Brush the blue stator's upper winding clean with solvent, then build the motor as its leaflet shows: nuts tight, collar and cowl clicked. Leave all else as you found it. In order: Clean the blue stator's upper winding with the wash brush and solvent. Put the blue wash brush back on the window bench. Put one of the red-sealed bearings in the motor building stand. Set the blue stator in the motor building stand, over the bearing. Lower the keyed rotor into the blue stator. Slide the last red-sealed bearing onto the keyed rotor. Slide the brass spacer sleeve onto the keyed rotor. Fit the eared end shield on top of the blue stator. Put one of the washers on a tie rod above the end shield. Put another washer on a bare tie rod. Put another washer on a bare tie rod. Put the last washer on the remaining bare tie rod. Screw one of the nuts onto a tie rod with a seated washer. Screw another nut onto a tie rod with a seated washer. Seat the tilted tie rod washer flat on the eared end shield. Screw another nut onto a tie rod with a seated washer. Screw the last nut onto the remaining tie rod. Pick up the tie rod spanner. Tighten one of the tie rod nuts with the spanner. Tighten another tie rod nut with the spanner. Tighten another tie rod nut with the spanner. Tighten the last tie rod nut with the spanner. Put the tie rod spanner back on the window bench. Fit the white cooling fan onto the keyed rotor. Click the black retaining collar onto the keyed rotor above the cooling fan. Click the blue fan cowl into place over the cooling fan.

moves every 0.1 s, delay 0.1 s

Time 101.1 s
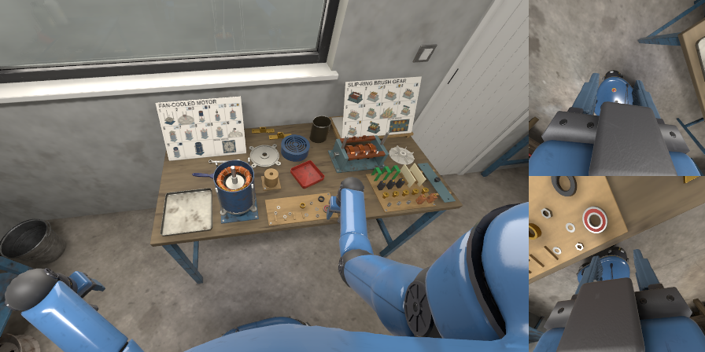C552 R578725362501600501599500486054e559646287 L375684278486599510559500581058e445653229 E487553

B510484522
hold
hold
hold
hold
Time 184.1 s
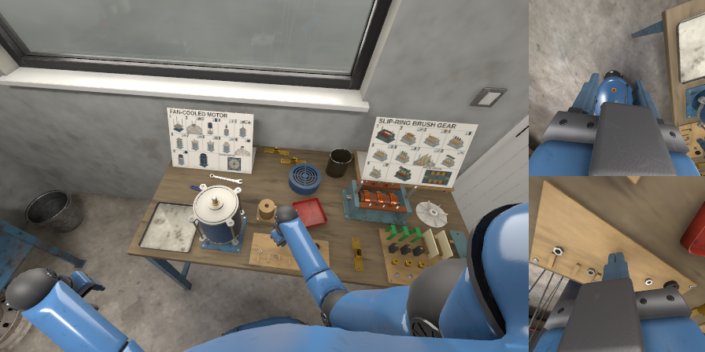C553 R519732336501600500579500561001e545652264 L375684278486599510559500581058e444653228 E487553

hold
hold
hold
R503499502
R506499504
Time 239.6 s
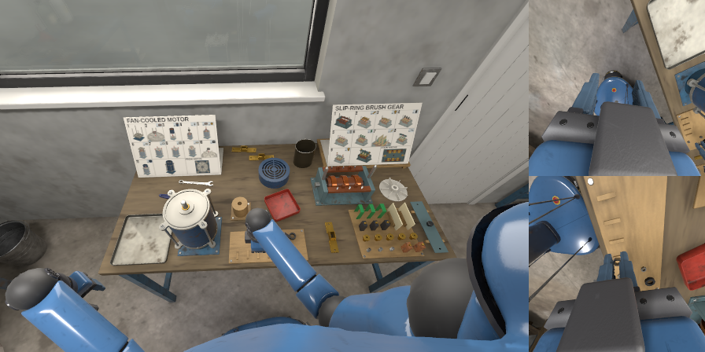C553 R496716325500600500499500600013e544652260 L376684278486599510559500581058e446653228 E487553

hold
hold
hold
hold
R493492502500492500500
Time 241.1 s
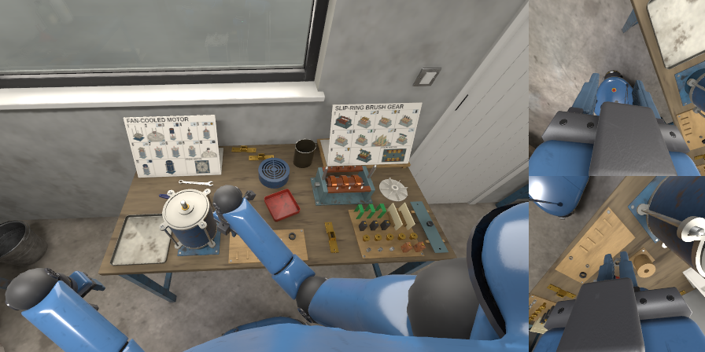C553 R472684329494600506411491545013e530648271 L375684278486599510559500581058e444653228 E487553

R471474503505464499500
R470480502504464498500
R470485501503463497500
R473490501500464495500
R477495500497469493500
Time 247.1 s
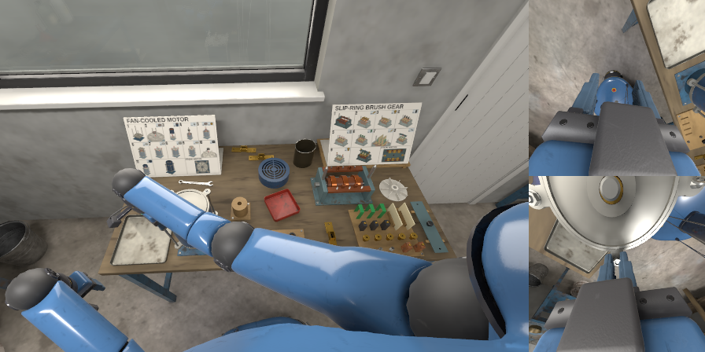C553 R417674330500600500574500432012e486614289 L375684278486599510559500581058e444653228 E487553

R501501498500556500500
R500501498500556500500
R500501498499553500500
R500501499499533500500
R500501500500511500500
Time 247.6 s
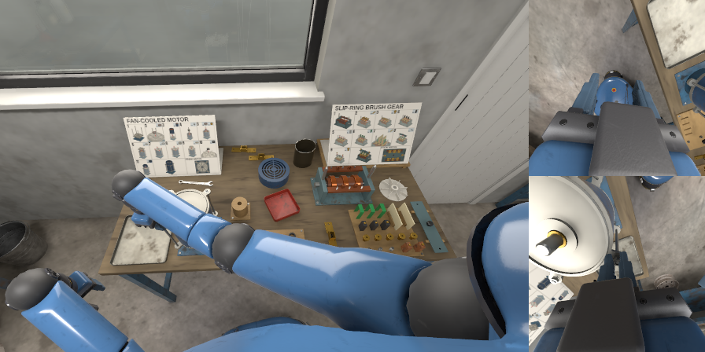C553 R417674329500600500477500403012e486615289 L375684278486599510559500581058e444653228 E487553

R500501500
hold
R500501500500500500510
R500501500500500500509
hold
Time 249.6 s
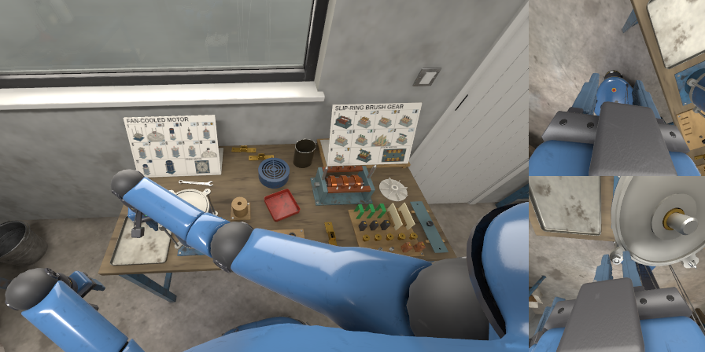C553 R416675329500600500591500541021e485614289 L375684278486599510559500581058e444653228 E487553

R500499500500443500500
R500500500500443501500
R500500500500443501500
R501500500501443500500
R500499500501443500500
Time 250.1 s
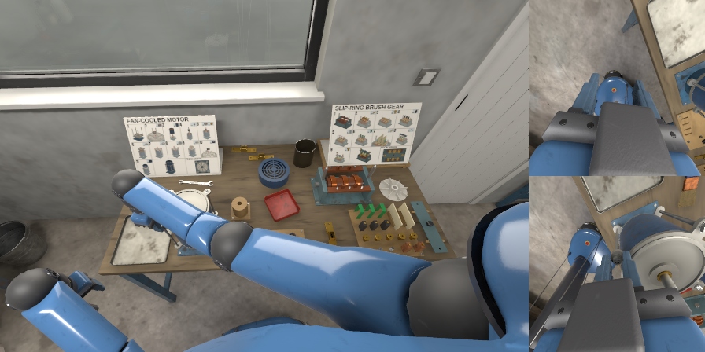C553 R416675329500600499506501600021e485614289 L375684278486599510559500581058e444653228 E487553

R500500499500442500500
R500500499500443500500
R500500500500443500500
R500499500500443500500
R500499500500443501500
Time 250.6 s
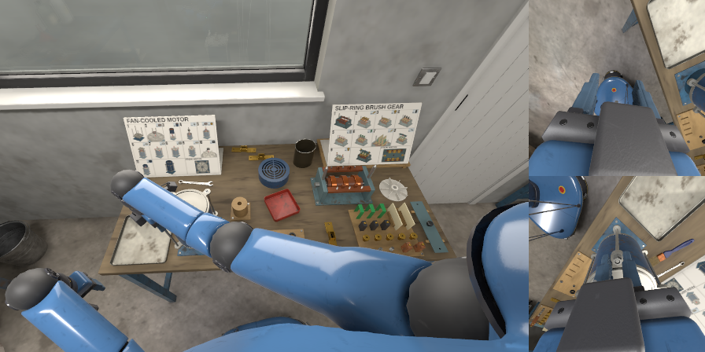C553 R416675329501600500414501551021e485613289 L375684278486599510559500581058e444653228 E487553

R501500500500447501479
R501500500500467500500
R500500500500488500500
hold
hold
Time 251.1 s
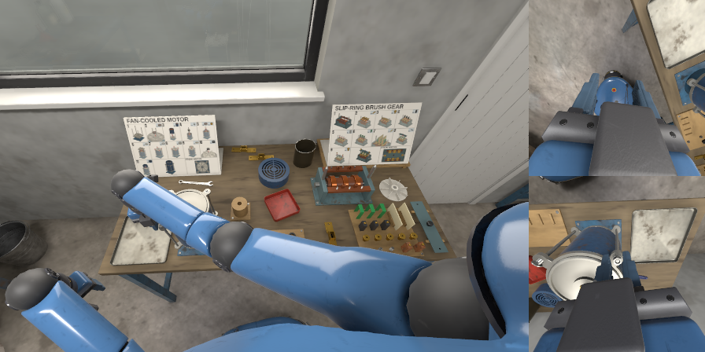C553 R416675329500600500402500480014e485614289 L375684278486599510559500581058e444653228 E487553

hold
hold
hold
hold
hold
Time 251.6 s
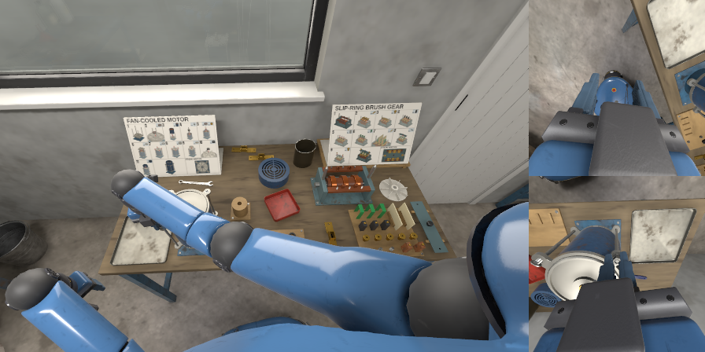C553 R416675329500600500402500480012e485614289 L375684278486599510559500581058e444653228 E487553

R501499499
hold
hold
hold
R501499499500525500500
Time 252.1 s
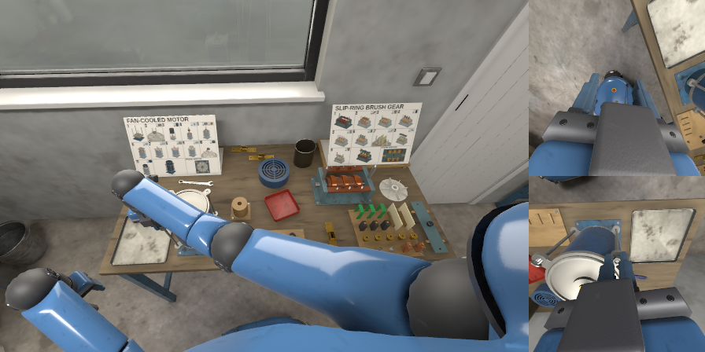C553 R416675329500600500402500480012e486614289 L375684278486599510559500581058e445653228 E487553

R501499499500549499500
R501500499500557499500
R501500499500557500500
R501500499500557500500
R501500499499557499500
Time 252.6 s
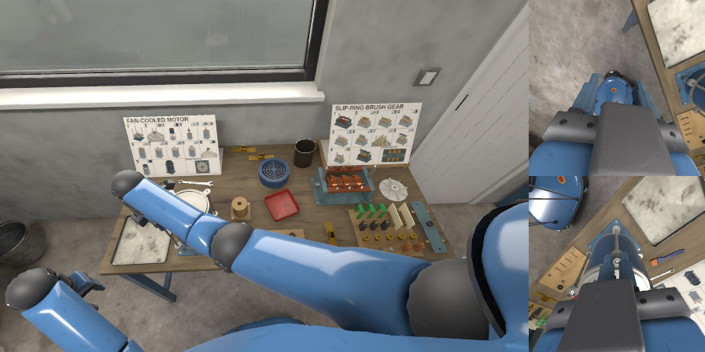C553 R416675329500600500418500557012e485614289 L375684278486599510559500581058e444653228 E487553

R501500499499557499500
R501500499499558500500
R501500499499558500500
R501500499499557499500
R501500499499557499500
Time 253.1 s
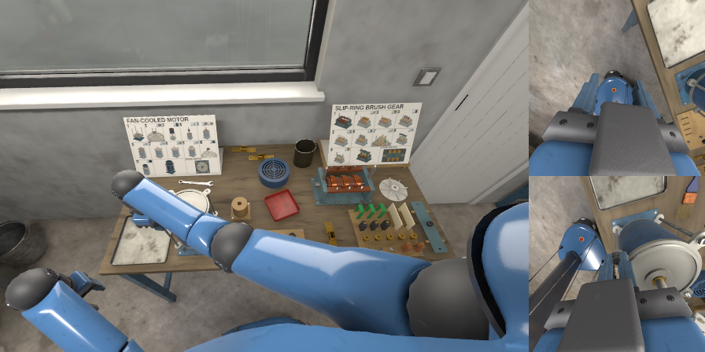C553 R416675329500600500513500599012e485614289 L375684278486599510559500581058e444653228 E487553

R501500499500557500500
R501500499500557500500
R501500499499557500500
R501500499499557500500
R501500499499557500500
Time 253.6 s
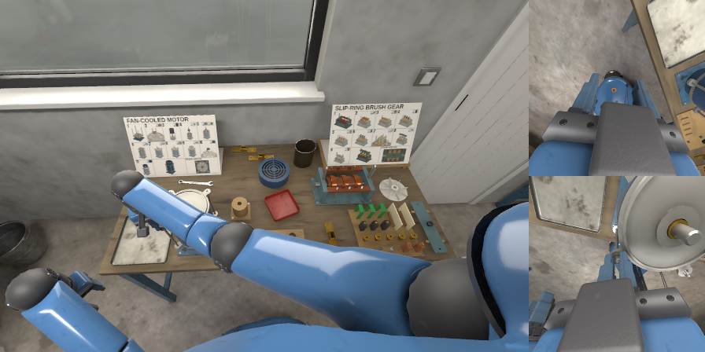C553 R416675329500600500594500535012e485614289 L375684278486599510559500581058e444653228 E487553

R501500499499557500500
R501500499500558500500
R501500499500558499500
R501500499499557499500
R501500499500557500500
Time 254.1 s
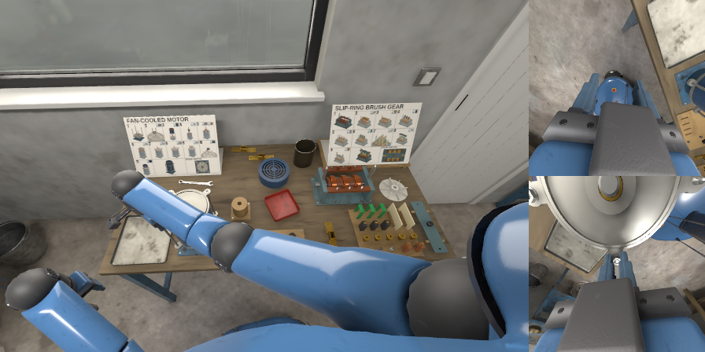C553 R416675329500600500574500432012e485614289 L375684278486599510559500581058e444653228 E487553

R501500499500557500500
R501500499500557500500
R501500499500553500510
R501500499499533500509
hold
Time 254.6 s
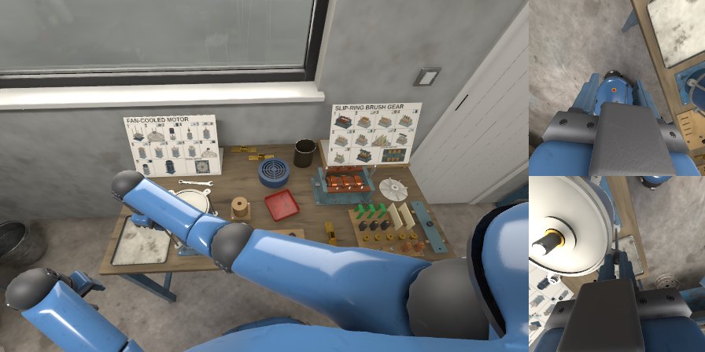C553 R416675329500600500477500403012e485614289 L375684278486599510559500581058e444653228 E487553

R501500499500502499500
hold
hold
hold
hold
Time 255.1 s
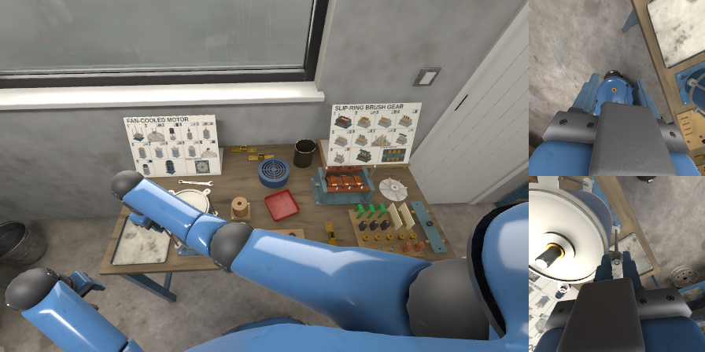C553 R416675329501600500466500406021e485614289 L375684278486599510559500581058e444653228 E487553

R500499501500475501500
R500499500500451501500
R500500500500444500500
R500500500500443500500
R500499500500443500500
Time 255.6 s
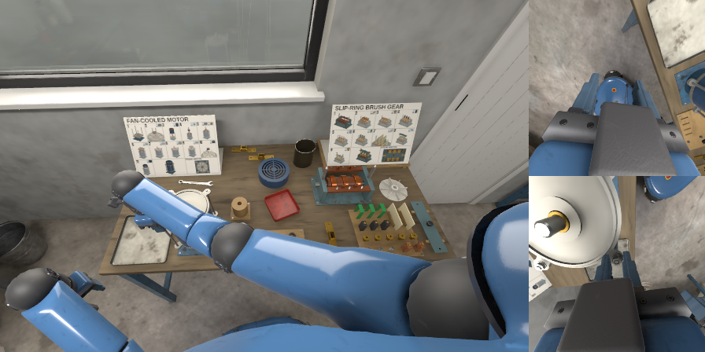C553 R416675329500600500524500403021e485614289 L375684278486599510559500581058e444653228 E487553

R500499500500443500500
R500500500500442500500
R500500500500443501500
R500499499500443501500
R501499500500443500500
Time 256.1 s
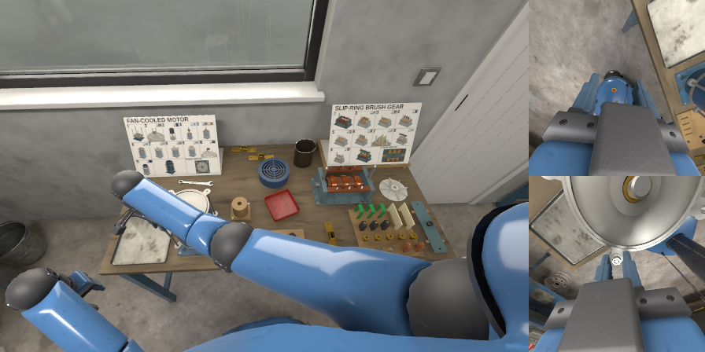C553 R416675329500600500597500476021e485614289 L375684278486599510559500581058e444653228 E487553

R501500500500443500500
R500500500500443500500
R500500500500442500500
R500499500500442500500
R500499500500443500500
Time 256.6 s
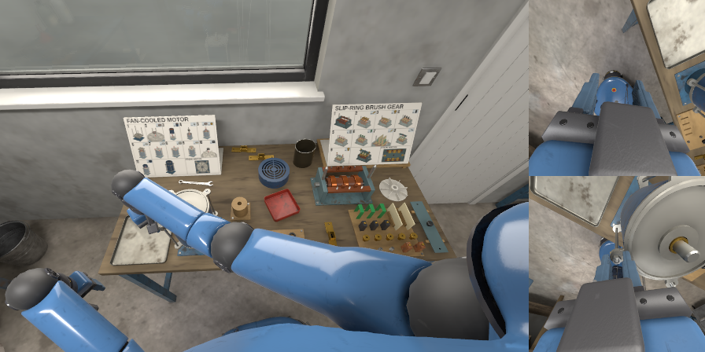C553 R416675329500600500566500575021e485614289 L375684278486599510559500581058e444653228 E487553

R500499500500443500500
R500500499500443501500
R500500499500443501500
R501500500501443500500
R500499500501443500500
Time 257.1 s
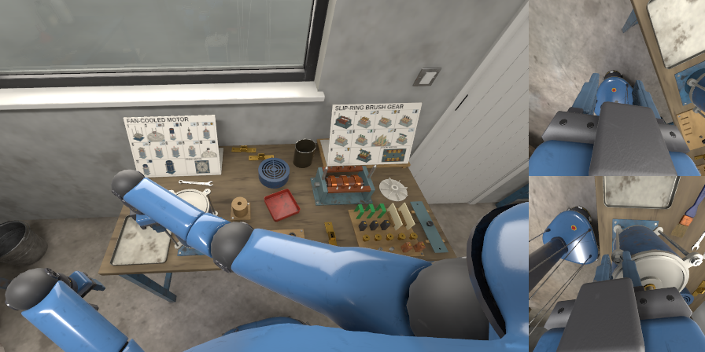C553 R416675329500600499464501593021e485614289 L375684278486599510559500581058e444653228 E487553

R500499500500443500500
R500500500500443500500
R500500500500443501500
R500500500500447501479
R501499500500467500500
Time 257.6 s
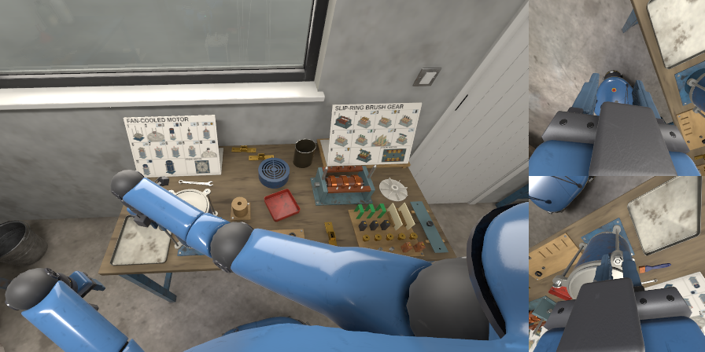C553 R416675329500600500401500511021e485614289 L375684278486599510559500581058e444653228 E487553

hold
R500500500500498500500
R501500500
hold
hold
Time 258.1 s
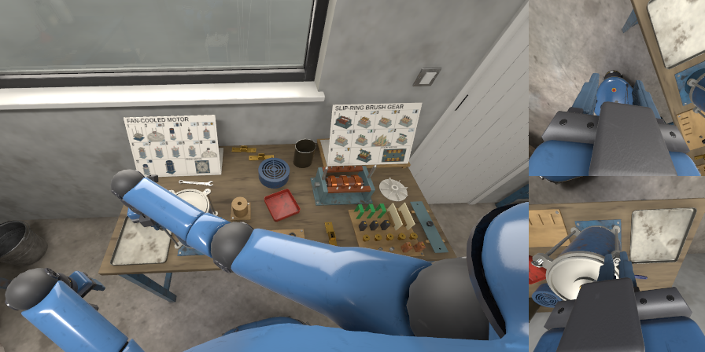C553 R416675329500600500402500481012e485614289 L375684278486599510559500581058e444653228 E487553

hold
R501500500500525500500
R501500500500549500500
R501500500500556499500
R501500500500557499500
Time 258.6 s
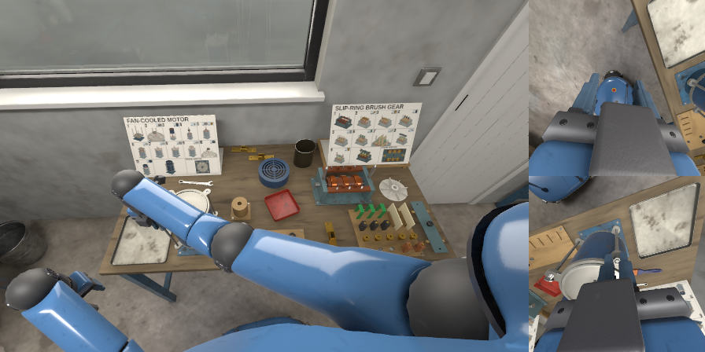C553 R416675329500600500402500518012e486614289 L375684278486599510559500581058e445653228 E487553

R502500500500557499500
R502500500500557500500
R502500500499557500500
R502500500499557499500
R502500499500557499500
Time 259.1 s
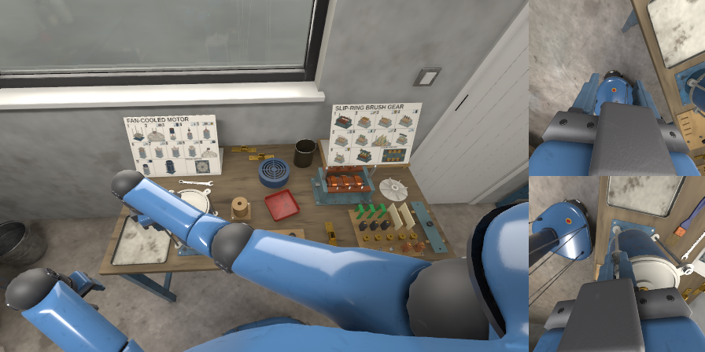C553 R416675329500600500470500595012e486614289 L375684278486599510559500581058e445653228 E487553

R502500499500558499500
R502500499499557499500
R502500499499557500500
R502500499499557500500
R502500499499557499500
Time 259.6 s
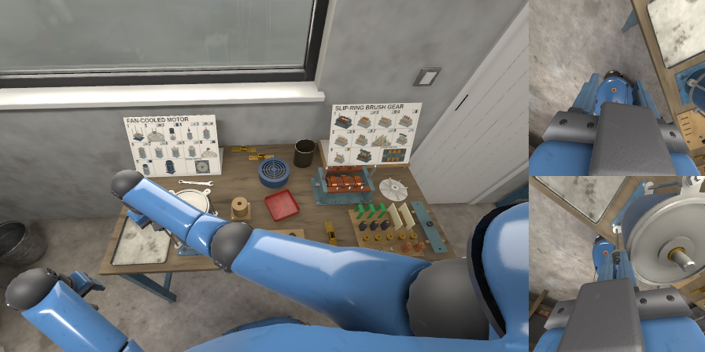C553 R416675329500600500571500571012e485614289 L375684278486599510559500581058e445653228 E487553

R502500498499557499500
R502500498499558500500
R501500498499558500500
R501500498499557500500
R501500498500557500500
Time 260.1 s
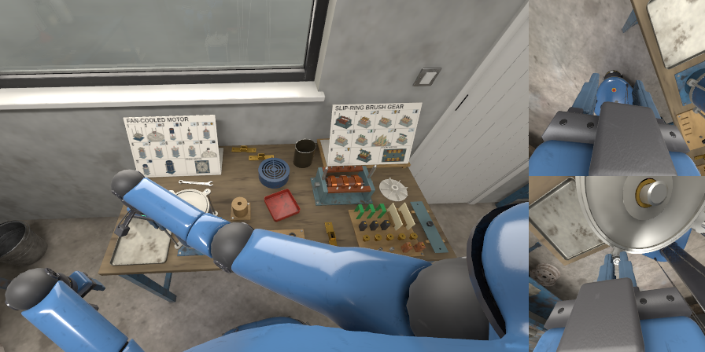C553 R416675329500600500595500469012e485614289 L375684278486599510559500581058e445653228 E487553

R501500498500557499500
R501500498499557499500
R501500499499557500500
R500500499500557500500
R500500499500553500510
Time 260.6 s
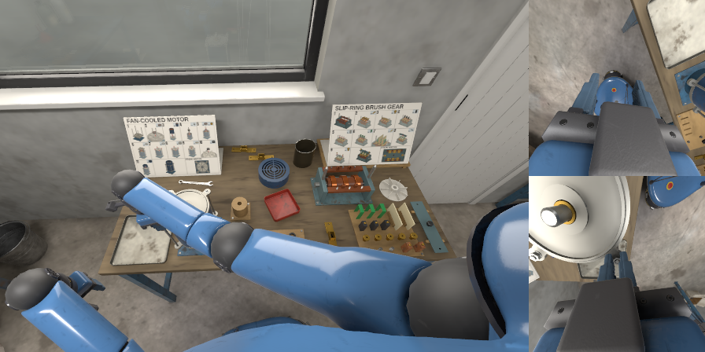C553 R416675329500600500517500401012e485614289 L375684278486599510559500581058e444653228 E487553

R500500499500532500509
R500500499500511500500
hold
hold
hold
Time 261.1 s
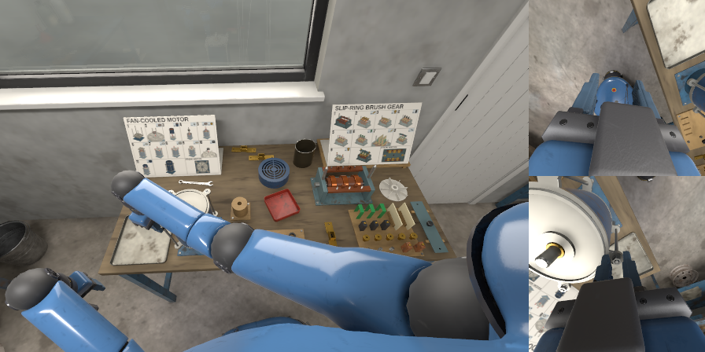C553 R416675329500600500466500406021e485614289 L375684278486599510559500581058e444653228 E487553

hold
hold
R501500500500476500500
R500500500500452500500
R500500500500444500500
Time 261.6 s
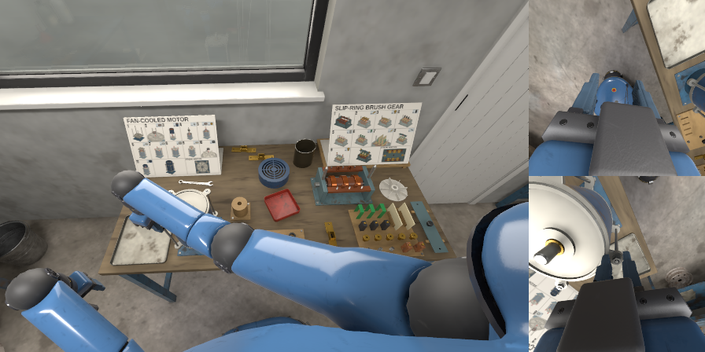C553 R416675329500600500481500402021e485614289 L375684278486599510559500581058e444653228 E487553

R500499500500443500500
R500499500500443500500
R500500500500443500500
R500500500500443500500
R500499500500442500500
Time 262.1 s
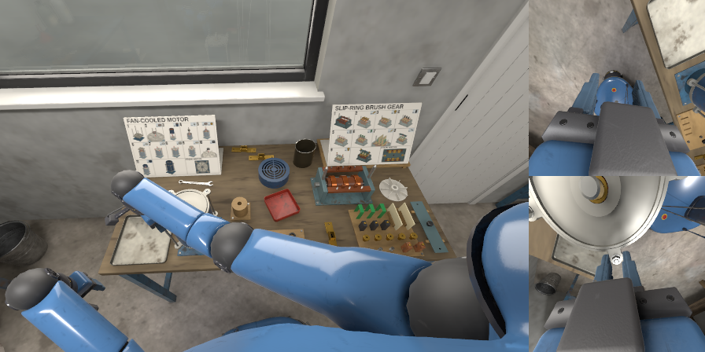C553 R416675329500600500578500437021e485614289 L375684278486599510559500581058e444653228 E487553

R500499500500442500500
R501500500500443500500
R501500500500443501500
R500500500500443500500
R500500500500443500500
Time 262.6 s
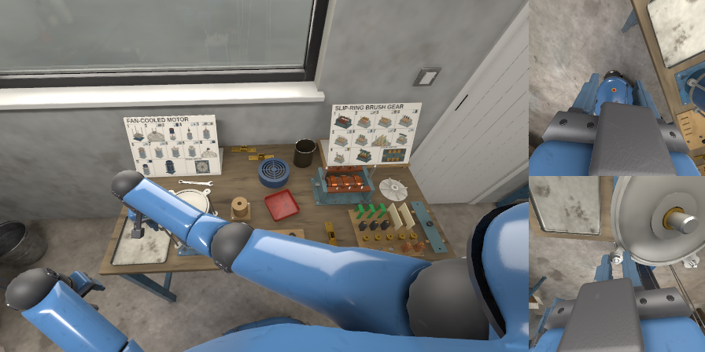C553 R416675329500600500592500540021e485614289 L375684278486599510559500581058e444653228 E487553

R500499499500443500500
R501500500500443500500
R500500500500443500500
R500500500500443500500
R500500500500443500500
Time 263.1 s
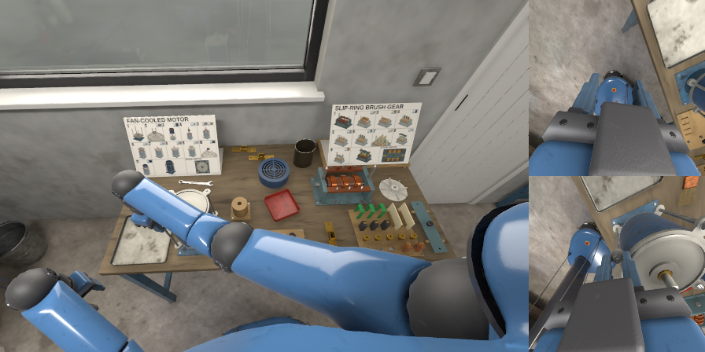C553 R416675329500600500507500600021e485614289 L375684278486599510559500581058e444653228 E487553

R500499500500443501500
R500499500500443501500
R500500500500443500500
R500500500501443500500
R500499500501443500500
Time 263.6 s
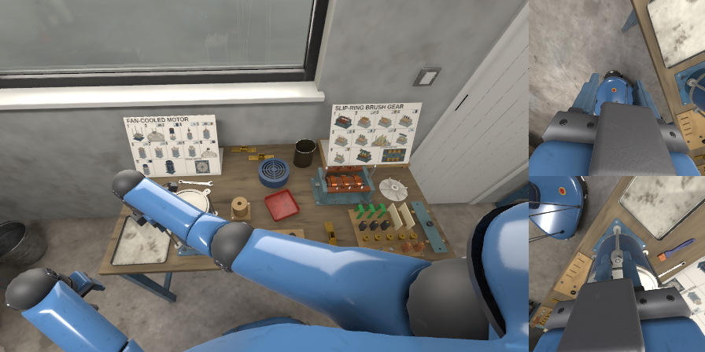C553 R416675329500600499415501552021e485614289 L375684278486599510559500581058e444653228 E487553

R500500499500447500479
R500500499500467500500
R500500500500488500500
hold
hold
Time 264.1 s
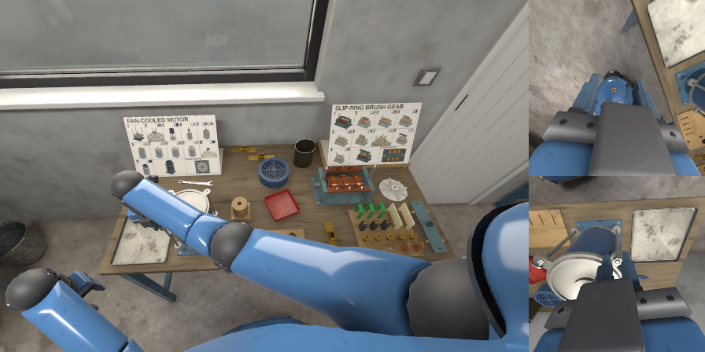C553 R416675329501600500402501481013e485614289 L375684278486599510559500581058e444653228 E487553

hold
hold
hold
R501499500500524500500
R501499500500549500500
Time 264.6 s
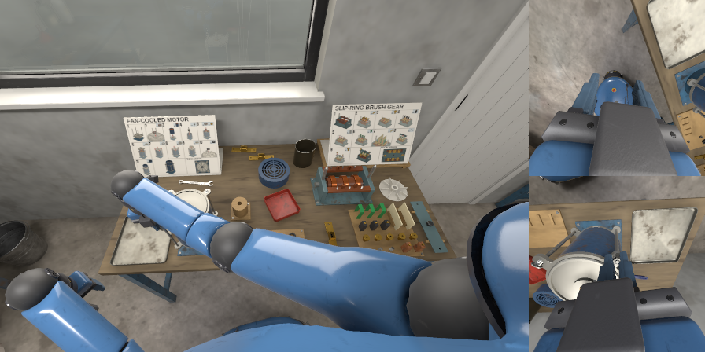C553 R416675329501600500402501482012e485614289 L375684278486599510559500581058e444653228 E487553

R501499500500557500500
R501499500500557500500
R502499500500557500500
R502499500500557500500
R502499500499558499500
